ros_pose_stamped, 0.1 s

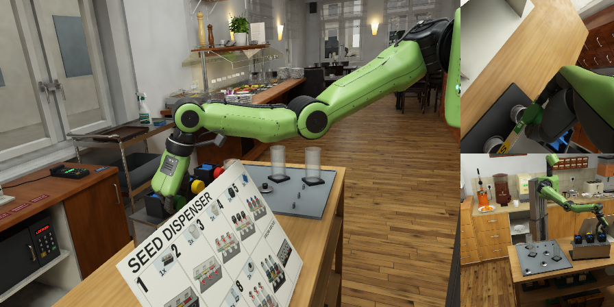R 707 -264 175, -10 -52 -85, 72 55 -42, 20, tips 15 22 124, 15 69 125, 7 45 63, -10 43 56. Base. Camera 787 466 519, -28 -91 -30, -95 32 -8
pose: {position: {x: 0.7067, y: -0.2642, z: 0.1750}, orientation: {x: 0.392, y: 0.878, z: -0.267, w: 0.061}}
gripper: {position: 0.0201}
thumb: {thumb_x: 0.0149, thumb_y: 0.0220, thumb_z: 0.1242}
index: {index_x: 0.0150, index_y: 0.0687, index_z: 0.1254}
middle: {middle_x: 0.0067, middle_y: 0.0454, middle_z: 0.0629}
ring: {ring_x: -0.0104, ring_y: 0.0434, ring_z: 0.0555}
base: {forward: 0.0000, left: 0.0000, turn_left: 0.000}

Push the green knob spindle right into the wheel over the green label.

pose: {position: {x: 0.7102, y: -0.2685, z: 0.1749}, orientation: {x: 0.393, y: 0.878, z: -0.266, w: 0.060}}
gripper: {position: 0.0050}
thumb: {thumb_x: 0.0152, thumb_y: 0.0330, thumb_z: 0.1221}
index: {index_x: 0.0169, index_y: 0.0572, index_z: 0.1229}
middle: {middle_x: 0.0068, middle_y: 0.0454, middle_z: 0.0629}
ring: {ring_x: -0.0104, ring_y: 0.0435, ring_z: 0.0556}
